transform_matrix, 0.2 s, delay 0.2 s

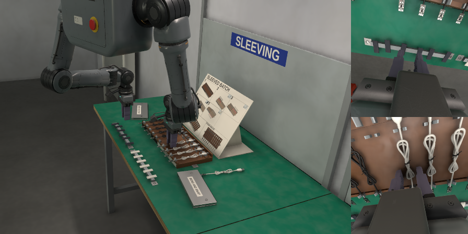R 321 -3 37, 0 0 -100, -34 -94 0, 30. L 261 264 97, 0 0 -100, -34 -94 0, 26. Base. Camera -681 -1003 809, 65 64 -41, 71 -70 4
right matrix: 0.939 -0.344 -0.003 0.321 -0.344 -0.939 -0.002 -0.003 -0.002 0.003 -1.000 0.037; gripper: 0.030
left matrix: 0.940 -0.341 0.003 0.261 -0.341 -0.940 -0.001 0.264 0.003 0.000 -1.000 0.097; gripper: 0.026
base: 0.000 0.000 0.000

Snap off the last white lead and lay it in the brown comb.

right matrix: 0.939 -0.344 -0.005 0.321 -0.344 -0.939 -0.001 -0.006 -0.005 0.003 -1.000 0.050
base: 0.000 0.000 0.001
